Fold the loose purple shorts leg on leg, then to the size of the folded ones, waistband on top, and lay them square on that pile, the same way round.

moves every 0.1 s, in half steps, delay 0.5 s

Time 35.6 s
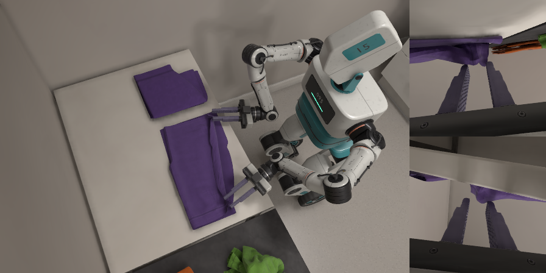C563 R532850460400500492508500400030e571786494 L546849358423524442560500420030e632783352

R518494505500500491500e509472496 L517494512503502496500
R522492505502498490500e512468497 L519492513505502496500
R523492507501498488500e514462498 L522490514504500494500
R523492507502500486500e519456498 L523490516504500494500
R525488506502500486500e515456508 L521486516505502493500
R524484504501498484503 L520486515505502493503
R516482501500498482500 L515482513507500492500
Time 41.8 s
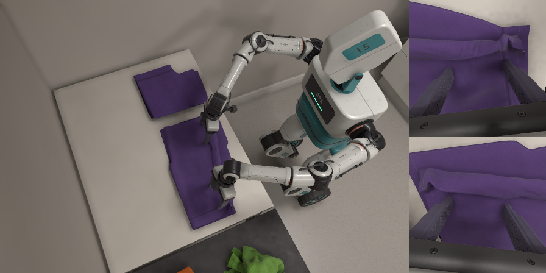C563 R523859440486599499507500400087e570779504 L535859367486599495534500406088e619787365

R518498509500498504500 L522498509498502505500
R517498507499498507500 L520496508496502506500
R517496507498498510500 L518494509498502510500
R514494507499498512500 L518496509498504510500
R513494505499498512500 L517496507496504511500
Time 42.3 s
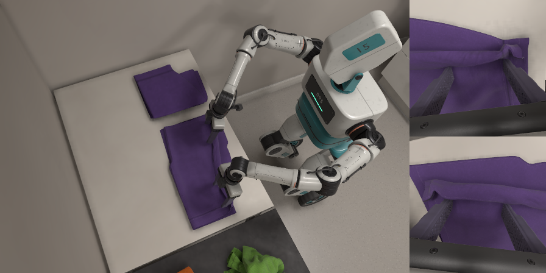C563 R528858442482598498509500400087e571774508 L540858369483598494532500405088e624784359

R512496506499498512500 L515496508497504512500
R514496507499498512500 L515494508497504512500
R514496507499496512500 L517496507496506511500
R514498507499496512500 L517498507496508511500
R514500507498496510500e502496514 L517502507498508510500
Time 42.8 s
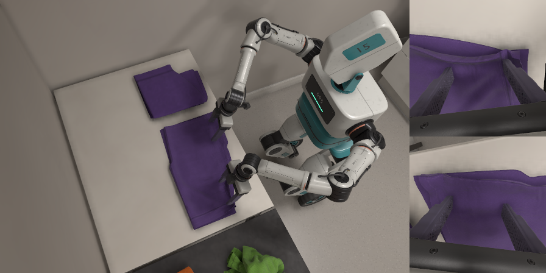C563 R533857444472596497511500401087e574768514 L546857372474596492530500405088e633780352

R516502506498494510500e497502517 L518502509498506510500
R516504506500494509500 L518502509498506510500
R514502507500494509500 L518502509498508510500
R514502507498494510500 L517502507499506507500
R514502507497494508500 L515502508499506507500
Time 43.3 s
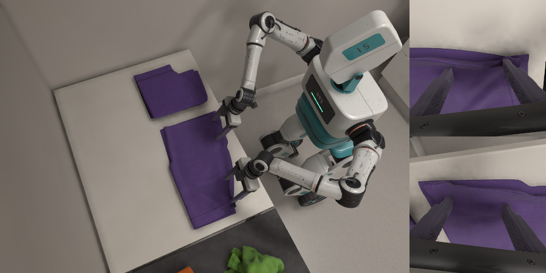C563 R537856446462592494515500401087e576764517 L551856374463592491524500403088e641778347

R516502506498496505500 L517502507498506505500e519494493
R516502506500496504500 L517502507500506504500
R514502507 L515502508499506503500
R512502507499496503500 L514502507499504503500
R512502506 L512502506501504502500
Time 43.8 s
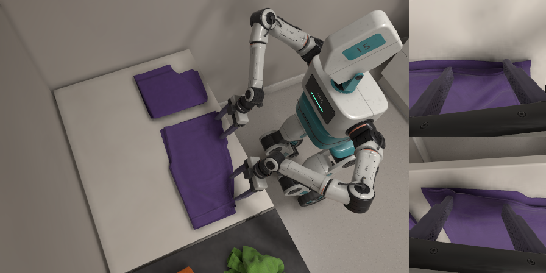C563 R541857447455589491520500402087e577762519 L555857376455589491519500402088e646778343

R511502504501498502500 L509502505501504502500
L506502504
hold
hold
hold
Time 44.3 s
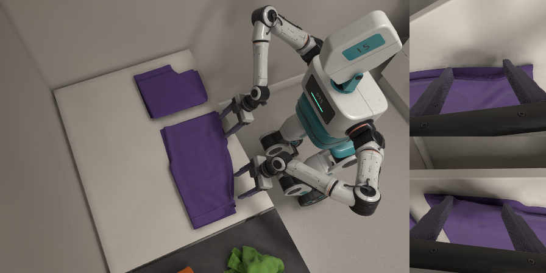C563 R545857449452587488524500403087e578760521 L559857378451587493514500401088e651778341

R503486501499502498500 L502484499499498498500
R504472503500504496496 L504468500500498496497
R504460503502506495500 L508456503502498495500
R506454504502508495492 L510450502501498493500
R509450505501508493500 L515446504500498491500
R511450508502510490492e516480510 L520444506501500488492
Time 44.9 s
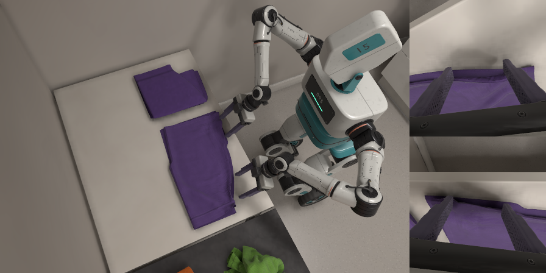C563 R546857449452587488524500403087e579760522 L560857379451587494512500401088e652777341

R511450513501514488500 L528442507501502488500
R514450515500518487493 L535442508501502488496
R513450523499520485500 L544442508501502488500e522476505
R511452528499520485493 L551444509501502488496e527476505
R510456535500520487500 L560446509501502488500e529480501
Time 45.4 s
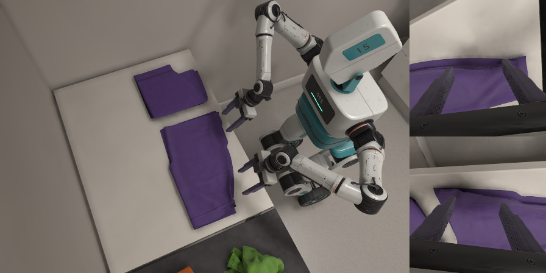C563 R547845450456590492518500402071e582755525 L563844380457590494514500401078e655772342

R511458537500518487493 L564450509502504486496e530484499
R510462540500518487500 L568456507501504488500e532488498
R508470540501516488495 L569464509501502488497e534492497
R508476540501514488500 L567468510502502490500
R507480539499514489500 L562474508502502490500
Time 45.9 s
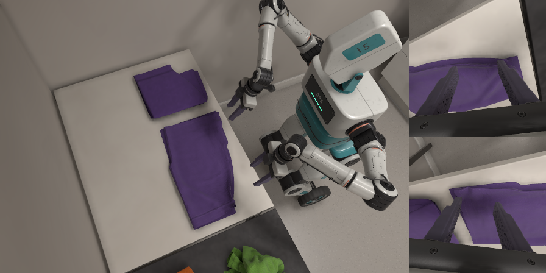C563 R551832456468595498500498400057e585752531 L575828382466594496512500401069e661766343

R504484531501512493500 L552480506500500491500
R503490525502510495500 L542486504499500494500
R502496514 L523494502
R502500504499500498497 L507500501501500497497
hold
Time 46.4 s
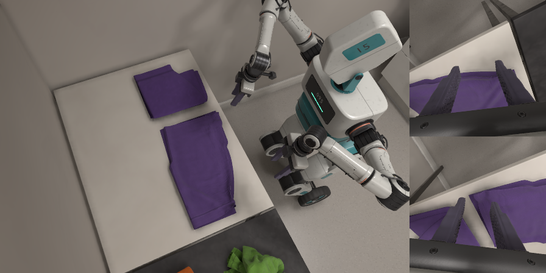C563 R554823467479598502485499401045e588752539 L594817384475597498509500400062e671765341

hold
hold
hold
R500500500
hold
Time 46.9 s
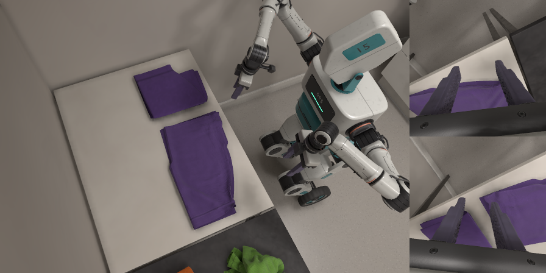C563 R554821472483598503479500402045e588752541 L601815385479598498509500400062e673765341

hold
B504500500
B517500500
B533500500
L495502498 B544500500
B546500500
B540500501
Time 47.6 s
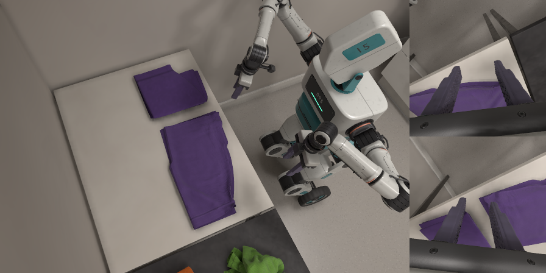C563 R554821472483599503479500402042e588753541 L601815385479598498509500400059e672765341

B527500501
B511500501
B502500507
B503500519
R499500498 B508500533
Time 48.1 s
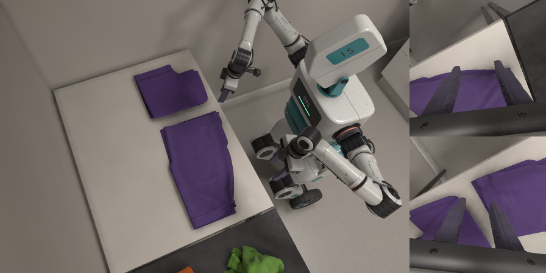C563 R535821465483599503479500402042e568753534 L582815378480598498509500400059e652765334

B512501545
R499500498 B515501555
L504500498 B518501563
R501500497 B519501569
B520501572
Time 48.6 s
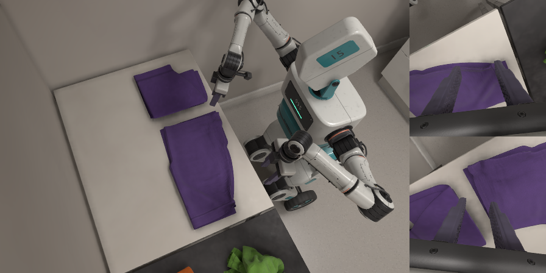C563 R530821458483598502484499401042e559753527 L580814374479598497513500401059e655765332

B520501574
B520501573
B519501570
B517501564
B515501556
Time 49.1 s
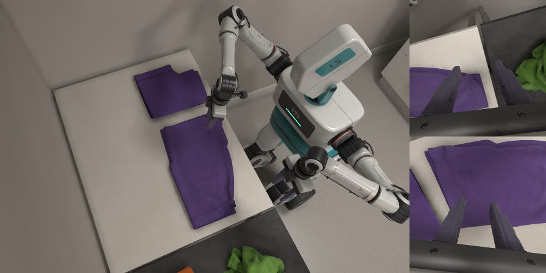C563 R525821430483599499504500400042e541753506 L592815357480598493533500406059e673765332

B513501546
R498500501 B509501534
L498500501 B506500522
R499500503 B502500510
R497500504 L496500500
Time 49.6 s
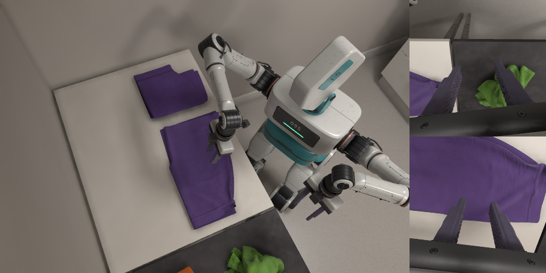C563 R530821389484599494533500405042e522752464 L614815339483598488559500419059e700765340

hold
L500500500
hold
hold
R502508486
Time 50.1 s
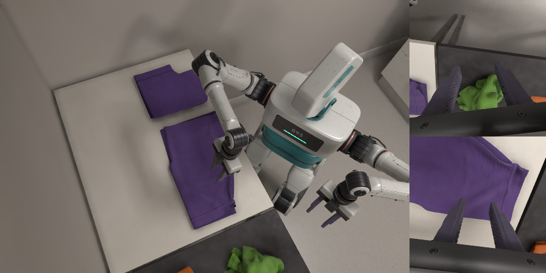C563 R533821377485599493542500409042e519753453 L622815335484598486566500425059e706765342

R504518471503500501500
R507528459505500502500
R508532452505500502503
R508534447505500502500
R509538445505500502500
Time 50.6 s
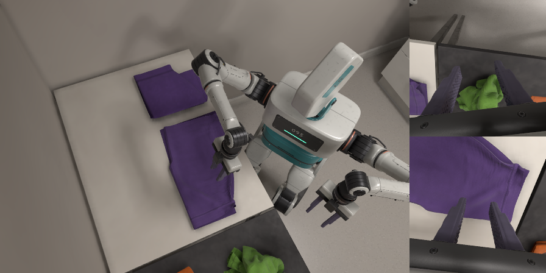C563 R533821376485599493541500409042e519753452 L622815335485598486566500425059e706765342

R510542442507500501500
R508544443507500501500
R509544449506500504500
R507544455506500504503e532526442
R507544463508500503500
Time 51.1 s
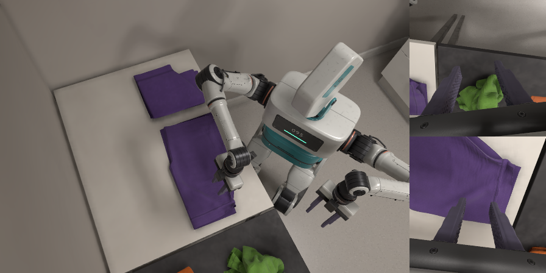C563 R535830363483599498541506409044e524756435 L622815335485598486566500425059e706765342

R504544471507500501500
R503542483505498502500
R501540493504500503500
R501538497
R499536498500500500500
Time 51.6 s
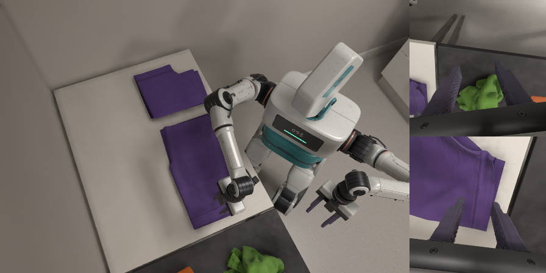C563 R538843350481598507541514410048e532765417 L622815335485598486566500425059e706765342

R499532498
R502528499
R502526499
R500522500
R500518500
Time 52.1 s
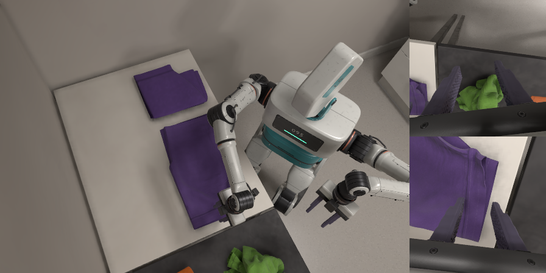C563 R538853347480597510541518410048e534770412 L622815335485598486566500425059e706765342

R500514500
hold
R500510500
hold
hold
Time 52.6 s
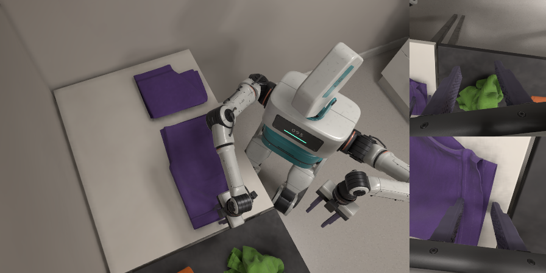C563 R538860347480597510541518410047e533774410 L622815335485598486566500425059e706765342

R500510500496500497500
R500512500491500495500
R500512500489500496500
R500510500492500497496
R498510501e498494505
R497508504502500499491
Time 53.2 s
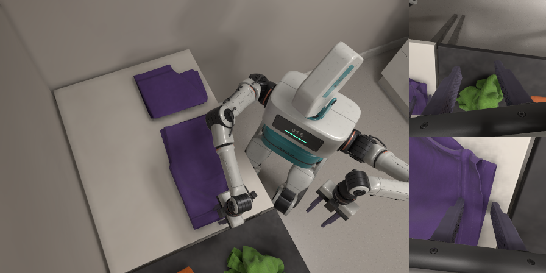C563 R538860347481598508541515410047e532774411 L622815335484598486566500425059e706765342

R496508506504500500500
R496508506505500502489
R498508505
R498508505503500501492
R497508508505500502500
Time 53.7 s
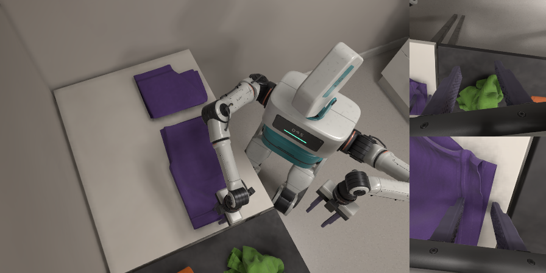C563 R538861347483599502541509409044e530772415 L622815335484598486566500425059e706765342

R498510505505500502495
R496508506506500504500
R496508506508500503493
R497510508511500504500
R496510506512500506495
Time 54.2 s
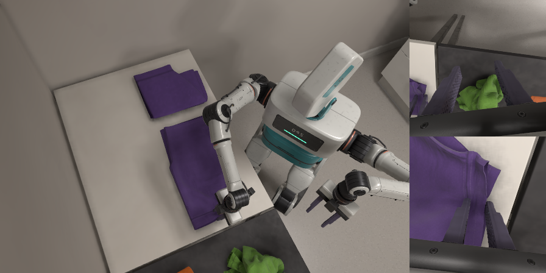C563 R537861349482598506541513410027e531772414 L622815335484598486566500425059e706765342

R497510508512500506500
R497510508509500505494
R496510511
R496510511504500500494
R495510509504500500494
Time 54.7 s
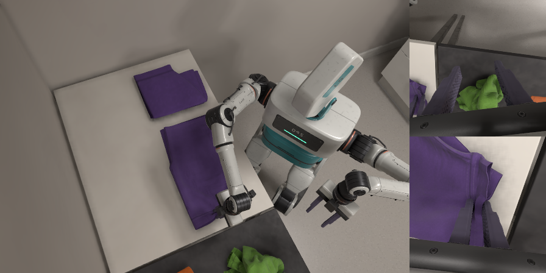C563 R537861350478597514540522411014e534774410 L622815335484598486566500425059e706765342

R496510506503500501494
hold
hold
hold
hold
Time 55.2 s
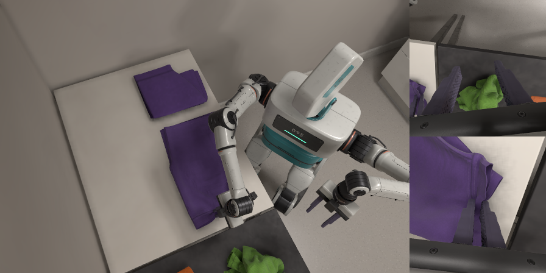C563 R537861350477596517540525412011e535774409 L622815335484598486566500425059e706765342

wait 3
R497494508502500499500
R495480509500500500500
R495470509497500499500
R496464511497500499500
R495462513496500500500
R493460517496500500500
R492460520496500497500
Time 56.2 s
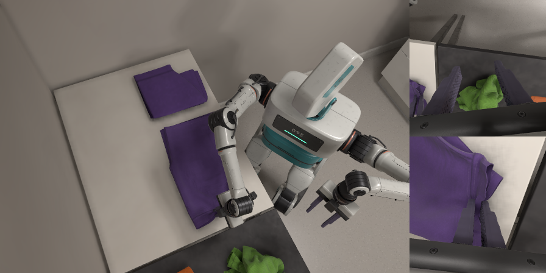C563 R536859351477596517540526412011e535773410 L622815335485598486566500425059e706765342

R491460522496500497500
R488460526495500498500e486468540
R488462526496500500500
R487462528496500500500
R487464528493500499500
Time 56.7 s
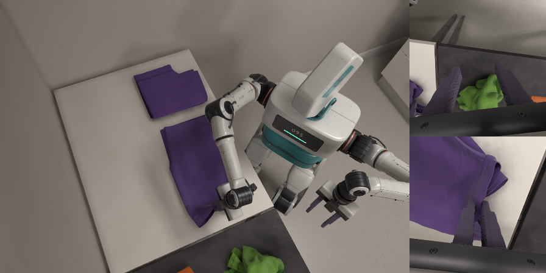C563 R535849355477596513540522411011e531766418 L622815335484598486566500425059e706765342

R486462531493500499500
R486462531495500498500
R484464532495500498500
R483466535493500499500
R483466535493500499500
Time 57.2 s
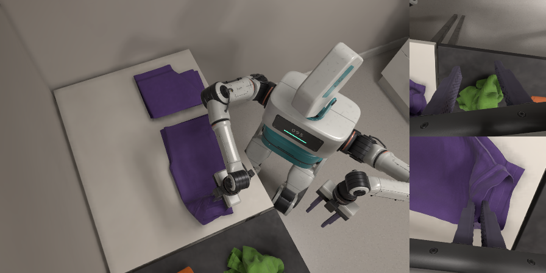C563 R531839362478597508541517410011e526759430 L622815335484598486566500425059e706765342

R485464534493500499500
R484466536493500499500e489488556
R482466537493500499500
R482466537495500498500
R482468537495500498500
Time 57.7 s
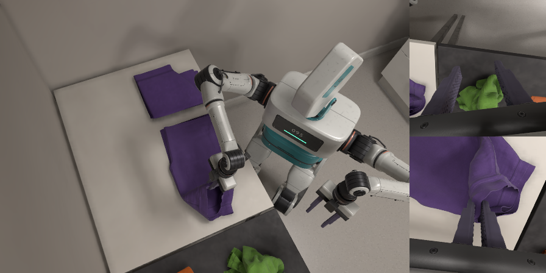C563 R528829370479598501541510409011e522755441 L622815335484598486566500425059e706765342

R482470537493500499500
R483468539493500499500
R483470539495500498500
R482472537496500500500e481524544
R482472537496500500500
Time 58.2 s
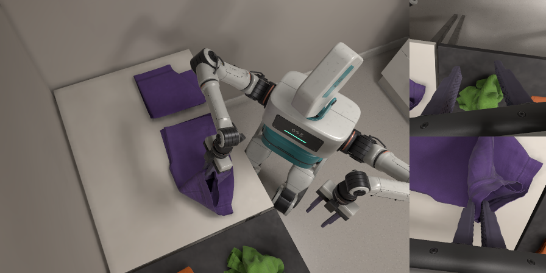C563 R523820380481598494541503409011e518753457 L622815335484598486566500425059e706765342

R483474539496500500500
R483476539496500500500
R482478537495502498500
R483480535495500498500
R484484532496500500500
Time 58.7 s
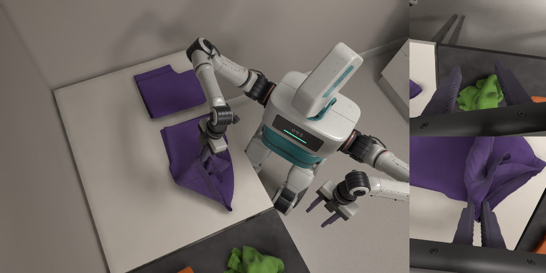C563 R518811392482597487542496409011e513759474 L622815335484598486566500425059e706765342

R487486528
R489488528498500501500
R489492523497500499500
R492494520
R496496511
